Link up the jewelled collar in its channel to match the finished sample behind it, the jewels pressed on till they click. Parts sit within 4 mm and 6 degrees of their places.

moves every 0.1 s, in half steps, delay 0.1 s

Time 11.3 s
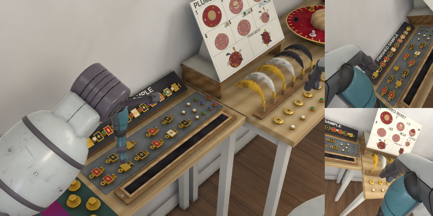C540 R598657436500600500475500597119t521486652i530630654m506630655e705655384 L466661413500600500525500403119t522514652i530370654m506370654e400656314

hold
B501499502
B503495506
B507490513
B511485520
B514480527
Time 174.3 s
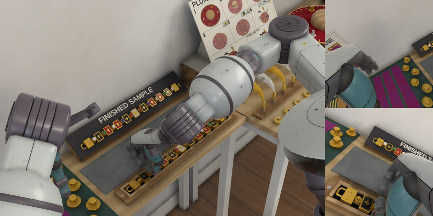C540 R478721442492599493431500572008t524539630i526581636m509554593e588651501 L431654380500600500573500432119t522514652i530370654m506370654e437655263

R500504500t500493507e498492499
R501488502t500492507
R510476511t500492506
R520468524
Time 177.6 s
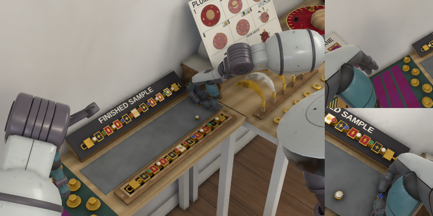C540 R528727522493599492425500566008t524537633i526577636m509554593e666658496 L431654380500600500573500432119t522514652i530370654m506370654e437655263

Rt500503500i500495500
Rt500503500i500495500
Rt500499500i500499500
R502504501t500501499i500498499m500500499
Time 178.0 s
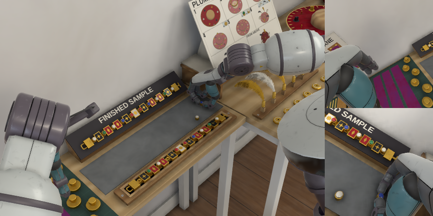C540 R528728522492599492425499566001t524541633i527571636m509554593e666658496 L431654380500600500573500432119t522514652i530370654m506370654e437655263

Rt501504498i501496497m500499496
Rt501506498i501494497
Rm500500496
R500498500t500507498i501493498m500500496
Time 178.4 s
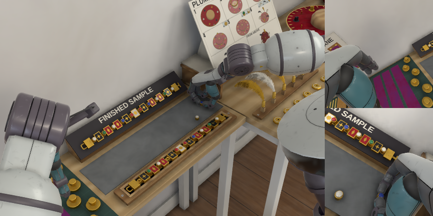C540 R528728522492599492425499566000t525541632i527570635m509553589e666658496 L431654380500600500573500432119t522514652i530370654m506370654e437655263

R500488500m500500496
R500476500i501493497m500500496
R500462500
R498456493m500500496
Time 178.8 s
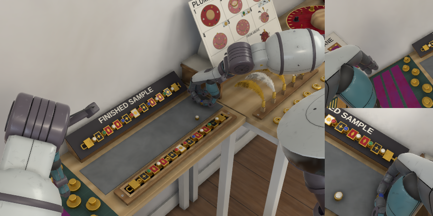C540 R528727522492599492425500566000t524542633i527570636m509554585e666658496 L431654380500600500573500432119t522514652i530370654m506370654e437655263

R493454481e496482501
R482458460
R466464433500502500500m500501498
R456476410500504500500
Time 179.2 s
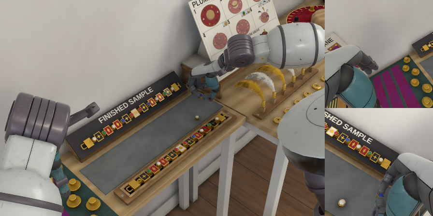C540 R527718520492599492425499566000t524542633i527570636m509554581e666655496 L431654380500600500573500432119t522514652i530370654m506370654e437655263

R449490397e449486520
R446498391500504500500m500501499e434484522
R445500388e423486523
R445498388500504500500e415486523
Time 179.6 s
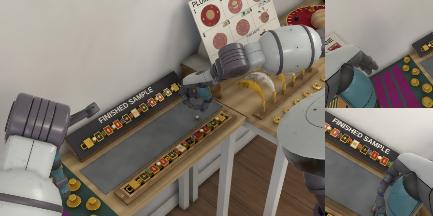C540 R517714498492599492427499568000t524542633i527570636m509555579e656652500 L431654380500600500573500432119t522514652i530370654m506370654e437655263

R446500391e406486520
R446500391500502500500e400486519
R446502391498502499500e392486517 Le503498497
R448508393498504499500e387488511
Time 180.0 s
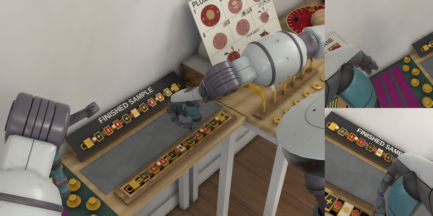C540 R507714476492599493428499570000t524542633i527570636m509555579e638650503 L431654380500600500573500432119t522514652i530370654m506370654e436656263

R450520400500504500500e384494506
R460532417
R472530443
R485520469
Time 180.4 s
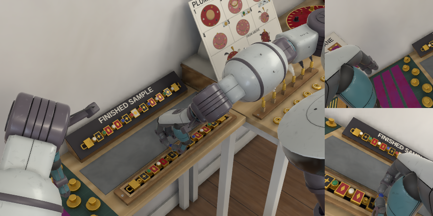C540 R497717455492599493430499571000t524542633i527570636m509555579e616649505 L431654380500600500573500432119t522514652i530370654m506370654e437655263

R495510488
hold
hold
R500500500500502500500
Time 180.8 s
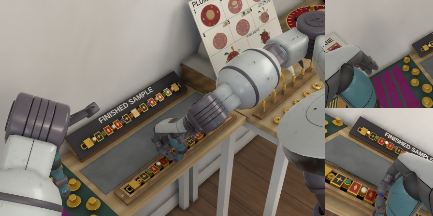C540 R495720451492599493430499571000t524542633i527570636m509555579e611650504 L431654380500600500573500432119t522514652i530370654m506370654e437655263

hold
hold
R499504504
R498510508t501505498i501495497
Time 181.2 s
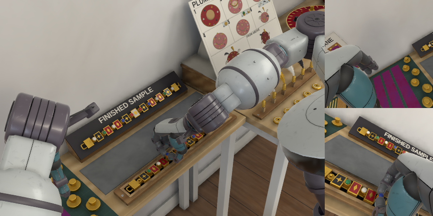C540 R495720451492599493431499572000t524542633i527570636m509555579e610650504 L431654380500600500573500432119t522514652i530370654m506370654e437655262

R500514508t500502499i500498499
R501514504t500499500i500501500
hold
R501504498t500499500i500501500
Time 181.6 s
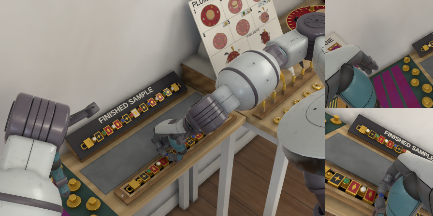C540 R495722453492599493431499572001t524541633i527570636m509555579e611652505 L431654380500600500573500432119t522514652i530370654m506370654e437655262

Rt500499500i500501500
Rt500497500i499503500
Rt501492501i499509499m500499504
Rt501493500i499512499m500499508
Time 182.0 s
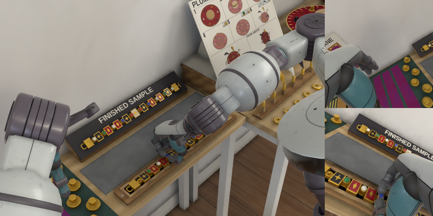C540 R495723452492599493431499572004t524539633i527572636m509555579e611652505 L431654380500600500573500432119t522514652i530370654m506370654e437655262

Rt500497500i499508499m500498509
Rt500501500i500502500m500500508
R499494502t500502500m500500506
R501484502t500502500
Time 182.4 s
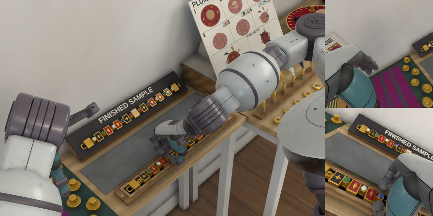C540 R495723452492599493431499572014t524534633i526583635m509554588e611652505 L431654380500600500573500432119t522514652i530370654m506370654e437655262

R498478506i500499500
R491480510m500500501
R483488516
R480498520
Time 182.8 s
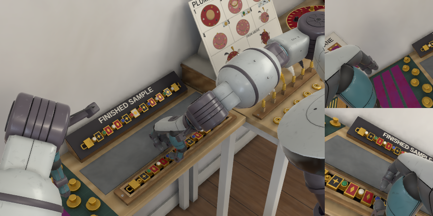C540 R495719454492599493431499572011t524536633i526581635m509554592e611650505 L431654380500600500573500432119t522514652i530370654m506370654e437655263

R485508517e494496498
R494518507
R502522499
R505528497
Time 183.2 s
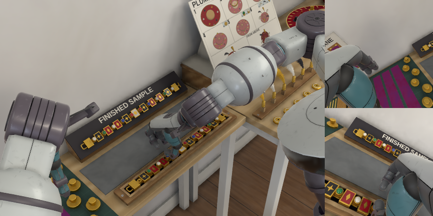C540 R492720456492599493431499572011t524536633i526581635m509554592e610650504 L431654380500600500573500432119t522514652i530370654m506370654e437654262

R504530499t500498502
hold
hold
Rt499495505
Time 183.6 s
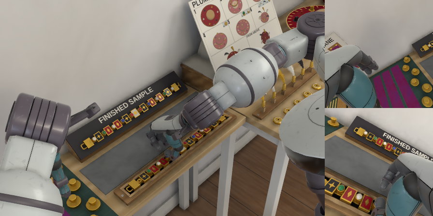C540 R493721456492599493430499572008t525539629i526581635m509554592e611651504 L431654380500600500573500432119t522514652i530370654m506370654e437654262

Rt499494506
R501520502t499493507
R501506502t499492507
R501492502t498492508
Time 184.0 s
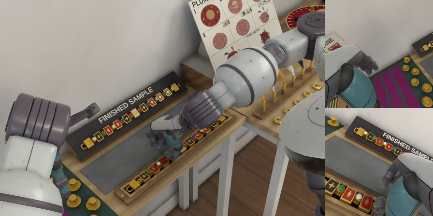C540 R492721456492599493430500572008t525539629i526581635m509554592e611651504 L431654380500600500573500432119t522514652i530370654m506370654e437654262

R510480511502508501500t498491507
R521472522502518501500t498493505
R538472545500534500500t499500500
R552482568500550500500t501504496e533486499
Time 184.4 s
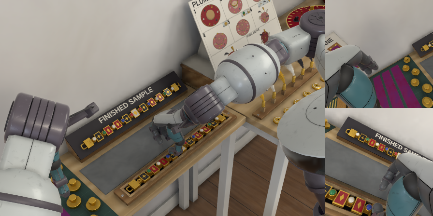C540 R495717459491599494437499578017t523530638i526581635m509554592e613649505 L431654380500600500573500432119t522514652i530370654m506370654e437654262

R564494585500562500500t501505496
R568500595501568498500t501504497
R571504598501570498500
R572508596501570498500e530502498
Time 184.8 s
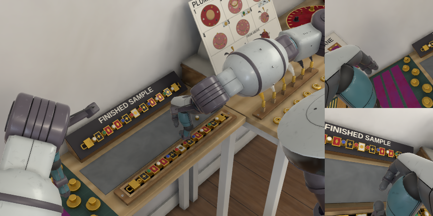C540 R506715475489599496469500595012t524534634i526581635m509554592e621649505 L431654380500600500573500432119t522514652i530370654m506370654e437655262

R567520590501566498500 Le499500502
R559530582501560496500
R546538562501544496500
R527526540503528497500e502506501
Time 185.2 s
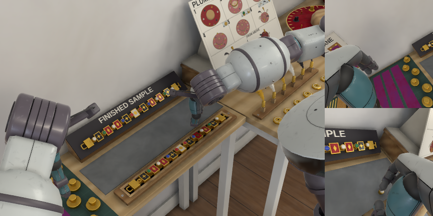C540 R520719495489599501519501598011t524535633i526581635m509554592e628651505 L431654380500600500573500432119t522514652i530370654m506370654e437655262

R514514518502514499500
hold
R502502501501502498500
R500502500
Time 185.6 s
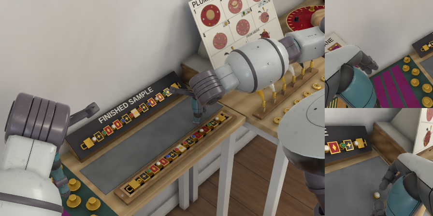C540 R523722498489599503527500596011t524535633i526581635m509554592e629652505 L431654380500600500573500432119t522514652i530370654m506370654e437654262

hold
R498504506
R500508515
R501518519
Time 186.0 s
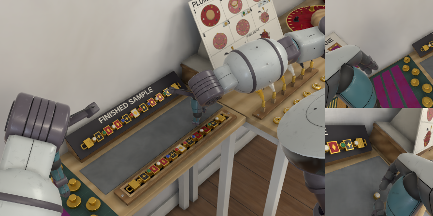C540 R523722499490599503528500596011t524535633i526581635m509554592e628653505 L431654380500600500573500432119t522514652i530370654m506370654e437654262

R503526513
R502528507t500502500i500497500
R501522502t500503500i500495500
R500512500t500503500
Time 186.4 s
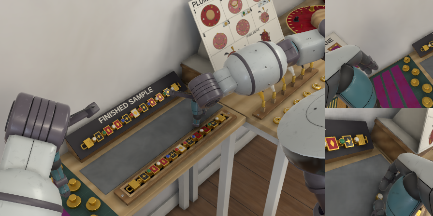C540 R523727502490599503528500596011t524536633i526580635m509554592e629655505 L431654380500600500573500432119t522514652i530370654m506370654e437655262

R500506500t500503500i501495500
Ri501495500
R500504500t500502500
Rt500503500i500496500
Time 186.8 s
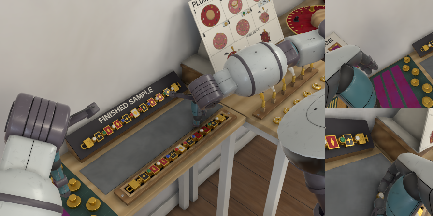C540 R523728502490599503528500596004t524539633i527574635m509554592e629655505 L431654380500600500573500432119t522514652i530370654m506370654e437654262

Rt500503500i500496500
Rt500499500i500499500
Rt500502499i500498499m500500498
Rt501505498i501496498m500499496
